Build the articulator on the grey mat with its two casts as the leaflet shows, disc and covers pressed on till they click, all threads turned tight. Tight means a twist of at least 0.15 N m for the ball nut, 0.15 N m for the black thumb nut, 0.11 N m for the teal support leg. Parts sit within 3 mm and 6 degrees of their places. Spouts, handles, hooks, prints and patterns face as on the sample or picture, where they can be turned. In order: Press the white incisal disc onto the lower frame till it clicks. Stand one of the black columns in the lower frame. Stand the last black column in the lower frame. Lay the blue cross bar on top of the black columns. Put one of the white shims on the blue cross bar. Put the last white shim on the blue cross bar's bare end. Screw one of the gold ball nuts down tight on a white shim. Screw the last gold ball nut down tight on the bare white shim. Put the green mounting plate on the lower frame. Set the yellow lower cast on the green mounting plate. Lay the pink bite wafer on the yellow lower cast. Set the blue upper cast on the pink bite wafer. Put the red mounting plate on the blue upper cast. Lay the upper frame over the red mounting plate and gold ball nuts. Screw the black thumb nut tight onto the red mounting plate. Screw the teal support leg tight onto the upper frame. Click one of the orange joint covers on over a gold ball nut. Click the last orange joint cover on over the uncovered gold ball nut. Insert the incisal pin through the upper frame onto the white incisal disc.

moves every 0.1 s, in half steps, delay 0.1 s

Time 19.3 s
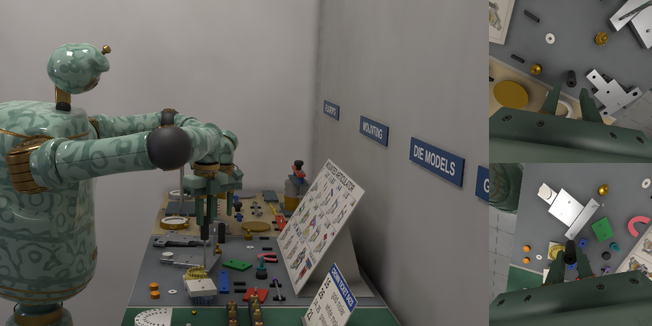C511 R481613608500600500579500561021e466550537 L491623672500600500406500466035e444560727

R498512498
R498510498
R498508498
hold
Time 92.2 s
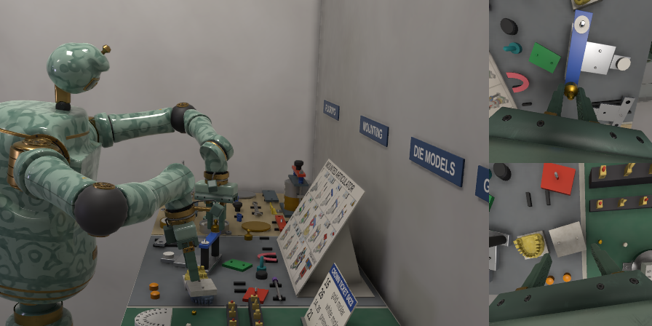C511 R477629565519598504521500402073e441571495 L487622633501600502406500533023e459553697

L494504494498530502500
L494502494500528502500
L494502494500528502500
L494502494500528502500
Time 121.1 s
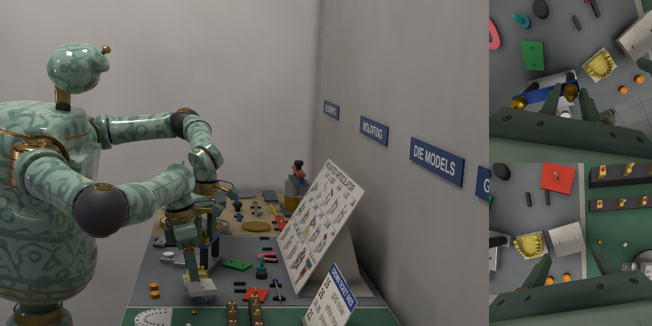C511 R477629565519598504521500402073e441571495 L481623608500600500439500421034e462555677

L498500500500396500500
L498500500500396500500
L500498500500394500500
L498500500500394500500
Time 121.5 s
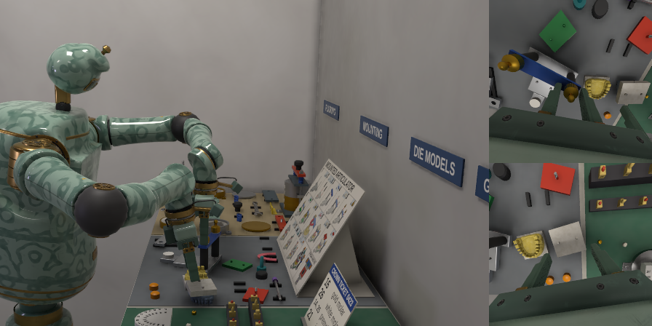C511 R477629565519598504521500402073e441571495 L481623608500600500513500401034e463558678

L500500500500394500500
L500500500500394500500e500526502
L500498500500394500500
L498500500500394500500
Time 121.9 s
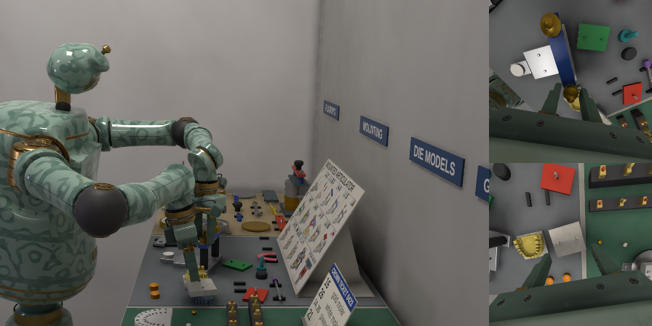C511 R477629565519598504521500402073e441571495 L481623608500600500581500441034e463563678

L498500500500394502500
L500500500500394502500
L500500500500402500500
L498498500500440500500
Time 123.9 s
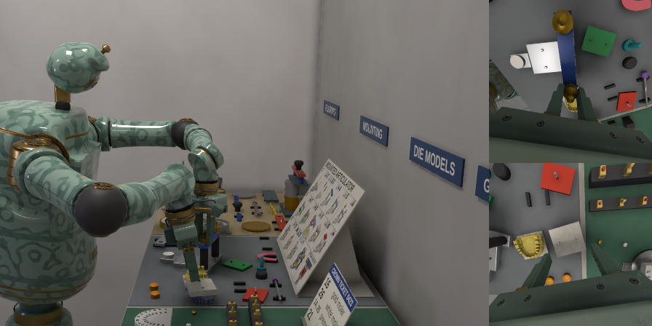C511 R477629565519598504521500402073e441571495 L481623608500600500578500437024e463562678

L498502500500606498500
L498502500500608498500
L498502500500606500500
L498502500500606500500
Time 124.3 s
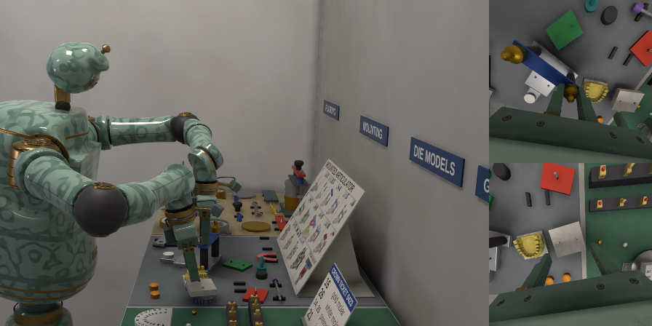C511 R477629565519598504521500402073e441571495 L481623608500600500508500400024e463558677

L498502500500606500500e500494496
L498502500500606500500
L498502500500606498500
L498502500500606498500
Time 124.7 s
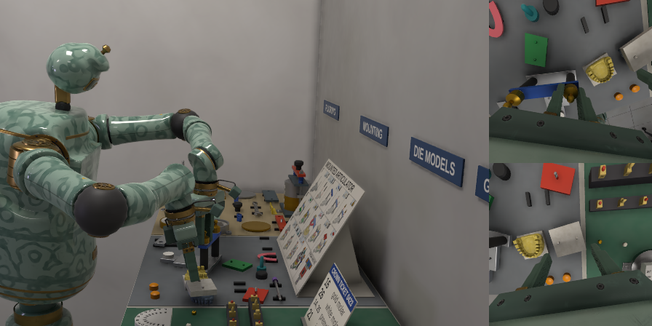C511 R477629565519598504521500402073e441571495 L481623608500600500434500425024e462555677

L498502500500606500500
L498502500500606500500
L498502500500606500500
L498502500500606500500
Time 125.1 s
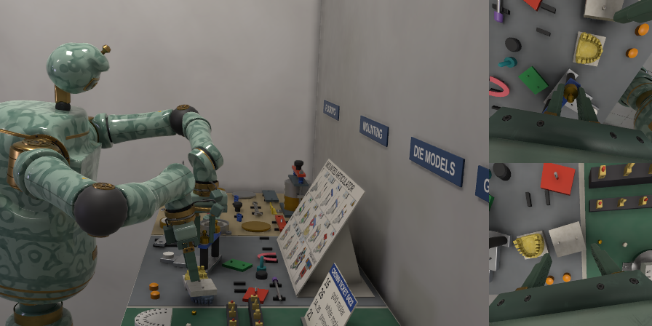C511 R477629565519598504521500402073e441571495 L481623608500600500400500494024e462552676

L498502500500606498500
L498502498500606498500
L498502498500606500500
L498502498500606500500
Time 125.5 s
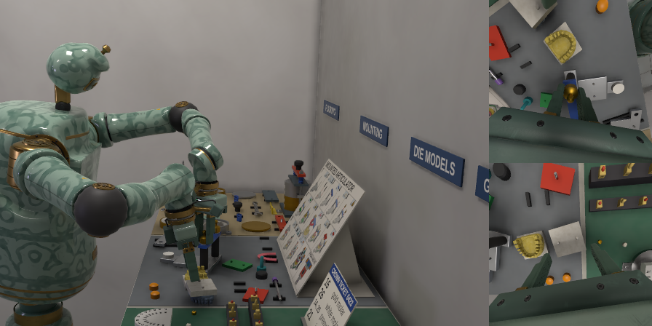C511 R477629565519598504521500402073e441571495 L481623608500600500426500567024e462550675

L498502498500606500500
L498502498500608500500
L498502498500606500500
L498500498500598498510
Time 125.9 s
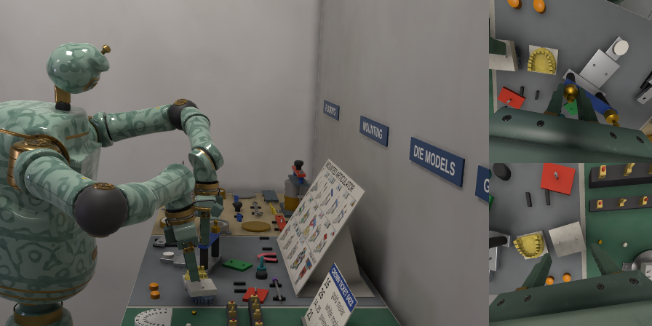C511 R477629565519598504521500402073e441571495 L481623608500600500497500600024e461548674

L498500498500562498500
L498498500500516500500
L500496500500460500500
L500498500500420500500
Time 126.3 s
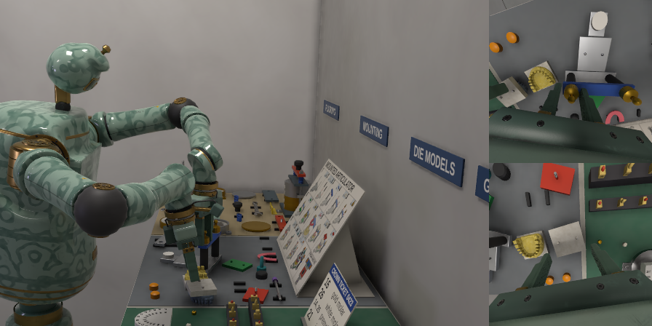C511 R477629565519598504521500402073e441571495 L481623608500600501542499591034e461547674

L500500500500402500500
L500500502500398500500e504516506
L498498502500400500500
L500498502498400500500
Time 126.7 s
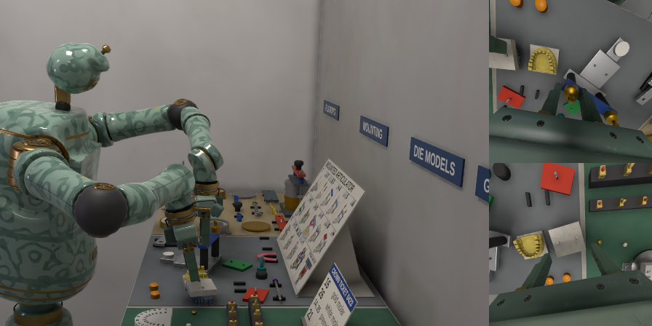C511 R477629565519598504521500402073e441571495 L481623608500600501476499597034e461549674

L498500500500400500500
L498500500500398500500
L498498500500398500500
L500498502500400500500
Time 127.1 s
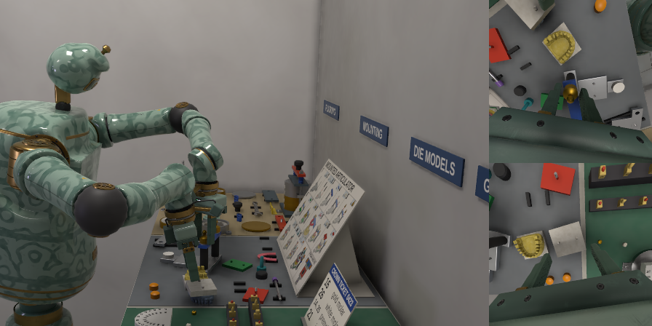C511 R477629565519598504521500402073e441571495 L481623608500600501416500554034e462551675

L500500502500400500500
L498500500500398500500
L498500500500398500500
L498500500500400500500
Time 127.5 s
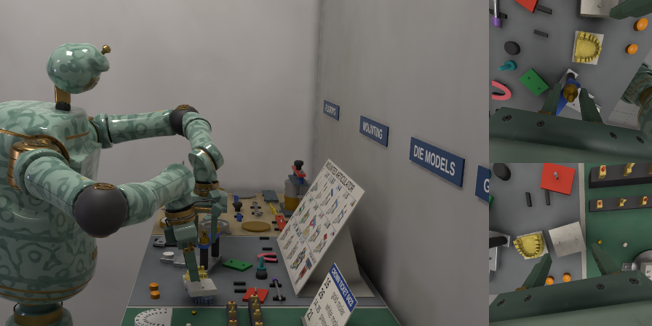C511 R477629565519598504521500402073e441571495 L481623608500600501402500481034e462553676

L498500500500400500500
L498498500500400500500
L500498500500400500500
L500500502500400500500
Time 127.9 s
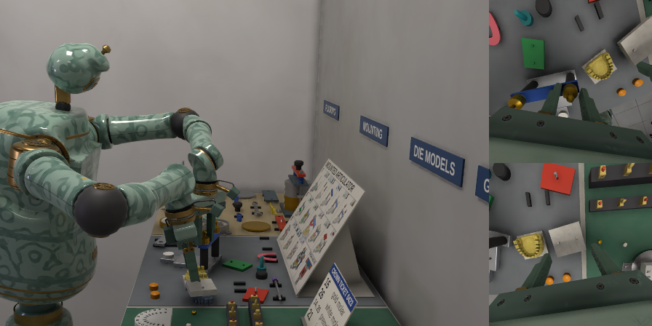C511 R477629565519598504521500402073e441571495 L481623608500600500442500418034e462555677

L498500500500400500500
L498500500500398500500
L498498500500398500500
L498498500500400500500
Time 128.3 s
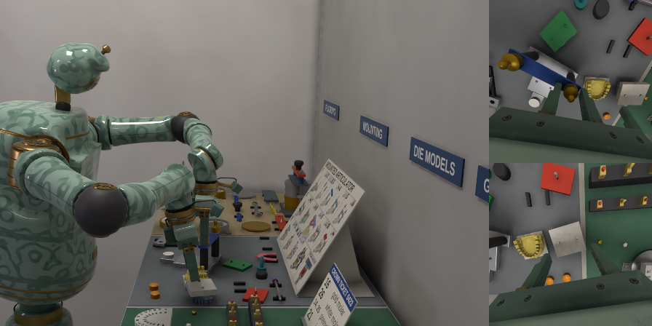C511 R477629565519598504521500402073e441571495 L481623608500600500515500401034e463558678

L500500500502400500500
L500500500500406500500
L498500500500442500500
L498498500500480500500
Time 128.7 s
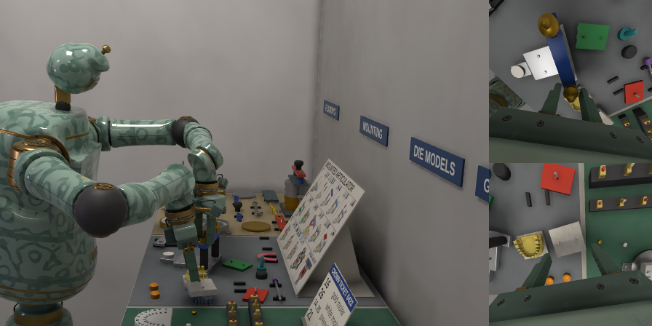C511 R477629565519598504521500402073e441571495 L481623608500600500578500437034e463562678

hold
L500500500500500500500
L500500500500500500479
hold
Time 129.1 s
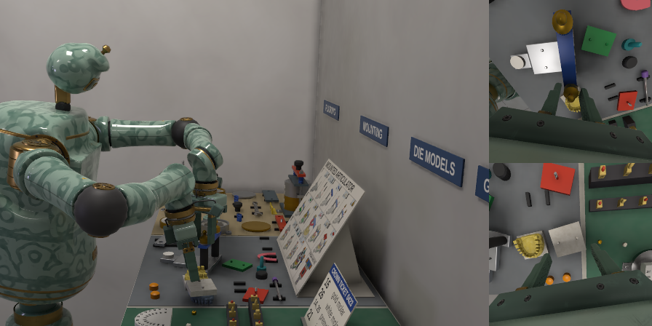C511 R477629565519598504521500402073e441571495 L481623608500600500583500444034e463562678

hold
hold
L498500500500506500500
L498500500500540500500
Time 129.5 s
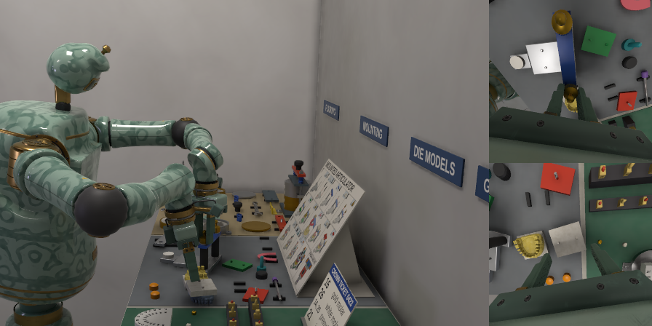C511 R477629565519598504521500402073e441571495 L481623608500600500583500444024e463562678

L498502500500576500500
L498502500500592500500
L498502500500596500500
L498502500500596500500
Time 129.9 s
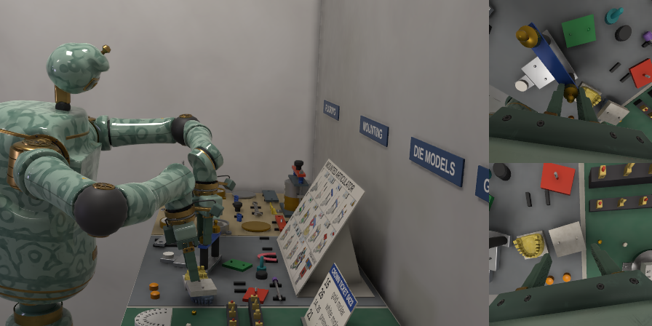C511 R477629565519598504521500402073e441571495 L481623608500600500541500409024e463559678

L498502500500596500500
L498502500500594500500
L498502500500596498500
L498502500500596498500
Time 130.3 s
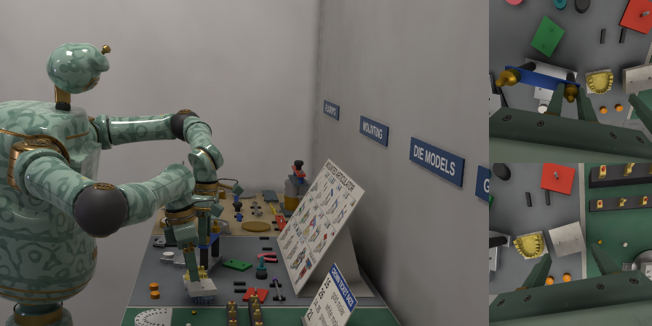C511 R477629565519598504521500402073e441571495 L481623608500600500471500404024e463556677

L498502500500596500500
L498502500500596500500
L498502500500594500500e500498496
L498502500500596500500
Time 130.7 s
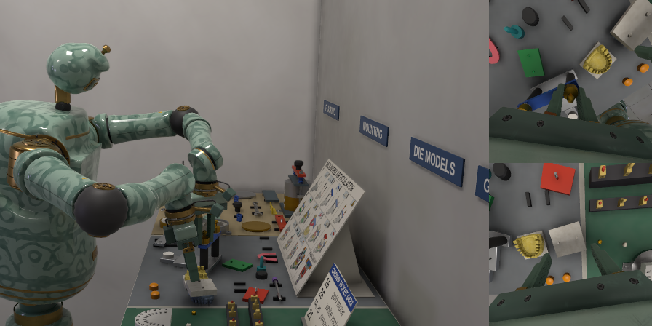C511 R477629565519598504521500402073e441571495 L481623608500600500415500448024e462553677

L500502500500590500500
L500502500500568500500
L498502500500542500500
L498502500500530498500
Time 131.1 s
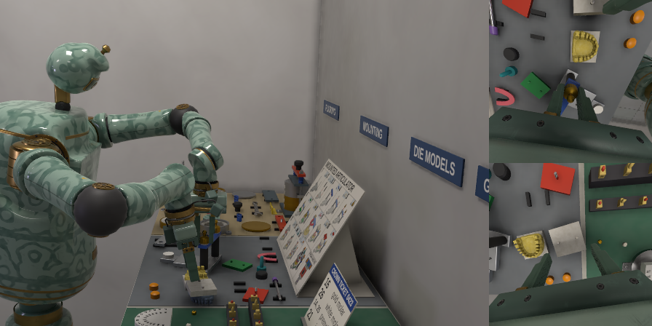C511 R477629565519598504521500402073e441571495 L481623608500600500400500503024e462552676

L498502500500528498500
L498502500500528500500
L498502500500528500500
L498502500500528500500
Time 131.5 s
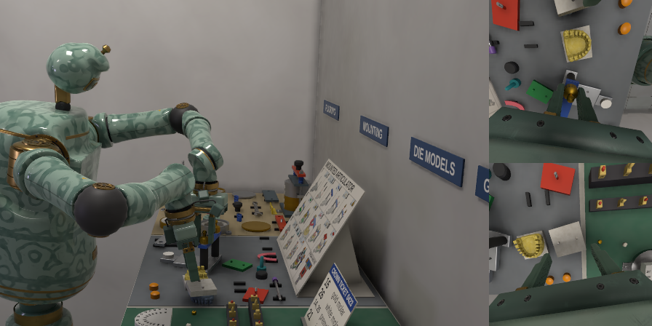C511 R477629565519598504521500402073e441571495 L481623608500600500403500524024e462551676

L498502500500528500500
L498502500500528500500
L498502500500528500500
L498502500500528500500
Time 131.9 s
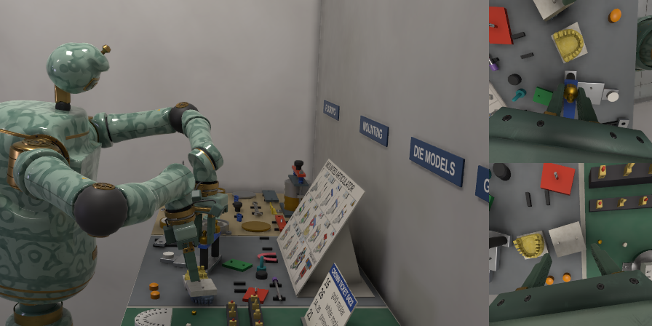C511 R477629565519598504521500402073e441571495 L481623608500600500410500544024e462550676

L498502500500528500500
L498502500500528500500
L498502500500530500500
L498502500500530500500
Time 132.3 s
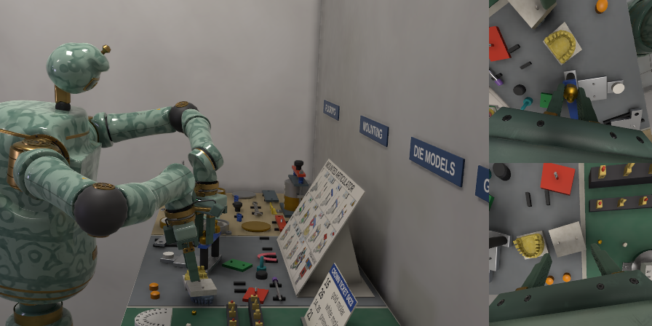C511 R477629565519598504521500402073e441571495 L481623608500600500422500563024e462550675

L498502500500528500500
L498502500500528500500
L498502500500526500500
L498502500500520500500
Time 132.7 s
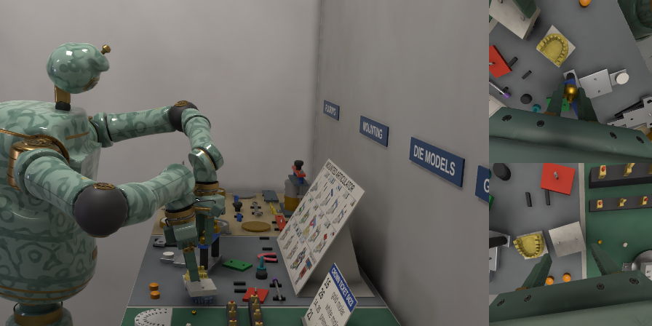C511 R477629565519598504521500402073e441571495 L481623608500600500437500578024e461549675

L498502500500514500500
L500502500500510500500
L500502500500510500500
L500502500500510498500
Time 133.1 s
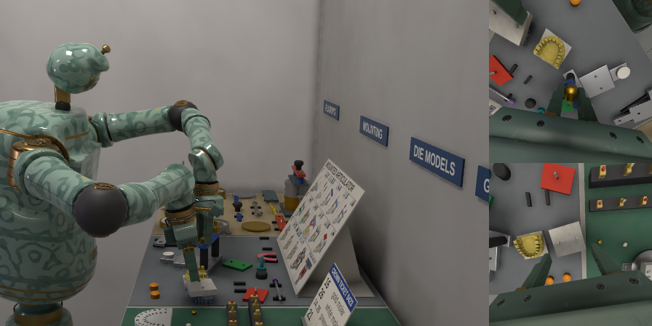C511 R477629565519598504521500402073e441571495 L481623608500600500445500584023e461549675

L500502500500510498500
L500502500500510500500
L500502500500510500500
L500502500500510500500
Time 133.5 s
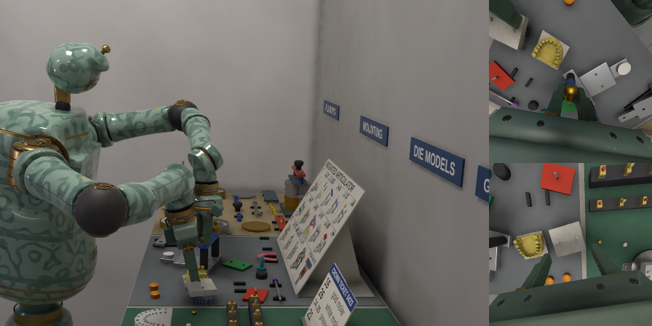C511 R477629565519598504521500402073e441571495 L481623608500600500452500588023e461549675

L500500500500498500500
hold
hold
hold
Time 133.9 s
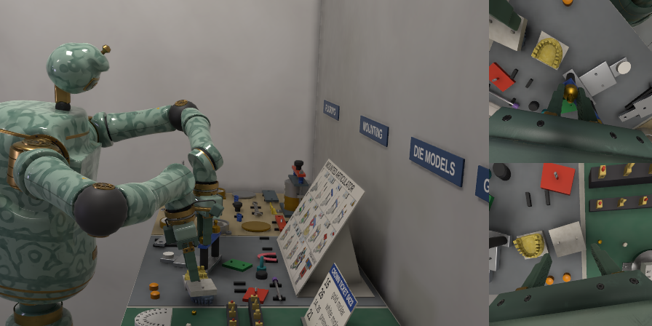C511 R477629565519598504521500402073e441571495 L481623608500600500453500588023e461549675

hold
L500500500500504500500
L500500500500508500500
L500500500500508500500
L500500500500504500510
hold
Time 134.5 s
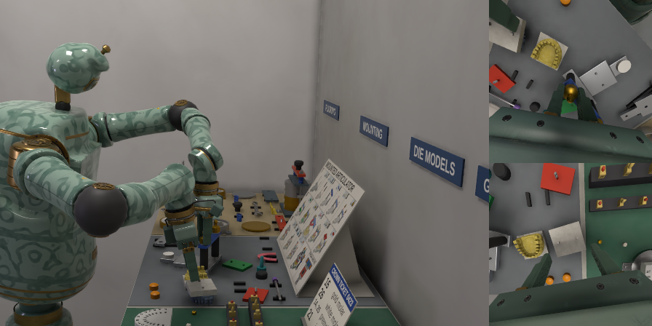C511 R477629565519598504521500402073e441571495 L481623608500600500455500590023e461549675

L498496500
L498480500
L500464502
L504454504500492500500
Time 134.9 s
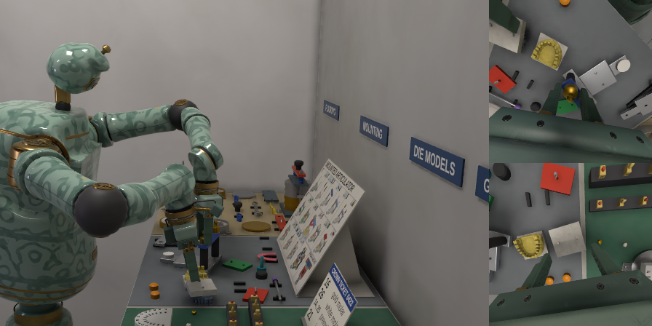C511 R477629565519598504521500402073e441571495 L481622608500600500456500590033e461548675

L512456506500480500505
L526468511500456500500
L537484517500430500505
L543502521500418502500
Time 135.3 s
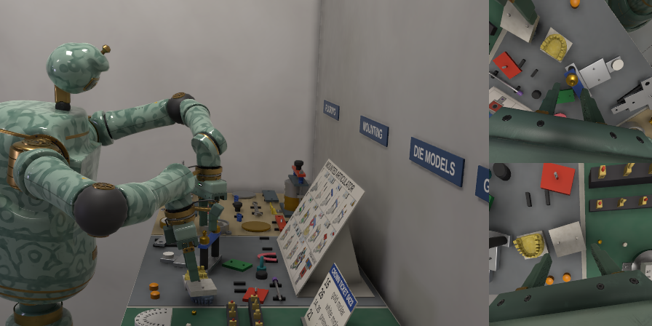C511 R477629565519598504521500402073e441571495 L484613610500600500441500581038e460543676

L543514521500416502505
L539526519500416500500
L537532519502416498504
L535538517502416500500
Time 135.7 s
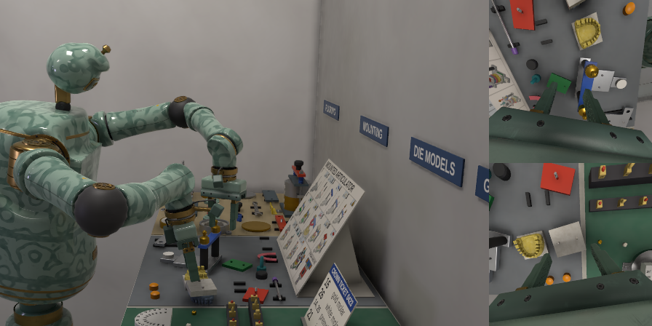C511 R477629565519598504521500402073e441571495 L493616614499600500405499530048e461547677

L532540515500416500505
L526544513500416500500
L524546513500418498505
L522548511500418498500
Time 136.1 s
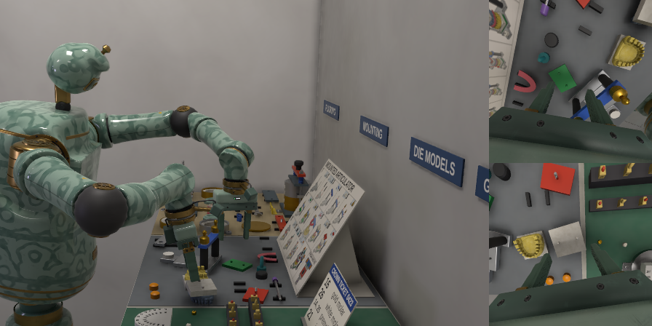C511 R477629565519598504521500402073e441571495 L501624617499600500406499467057e462554676

L520544509500422500500
L516534507500440500500
L510522504500462498500
L504510504500480498500
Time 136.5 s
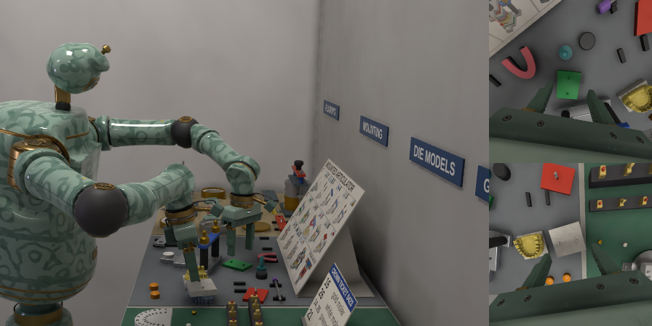C511 R477629565519598504521500402073e441571495 L505634619499600499437499422062e463562675

L500504502500492500500
L500500500500498500500
hold
hold
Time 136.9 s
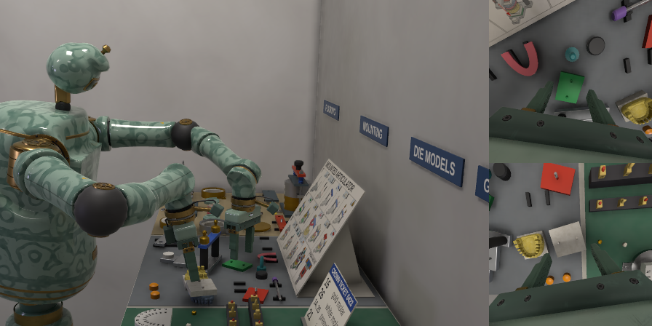C511 R477629565519598504521500402073e441571495 L506636619500600499445499417062e463563675

hold
L498512502
L496524502
L496532502
L496532502502500500500
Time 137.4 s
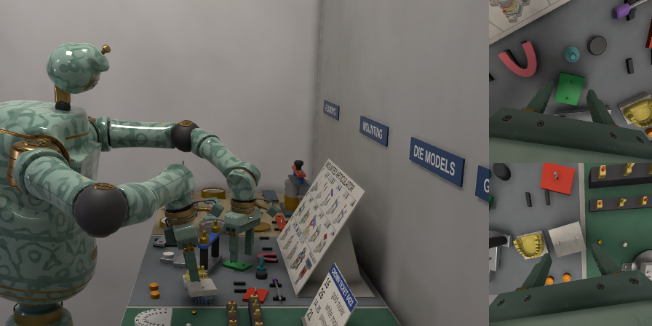C511 R477629565519598504521500402073e441571495 L506638620500600499445499417062e463564675

L498524502
L500516500
L500508500
hold
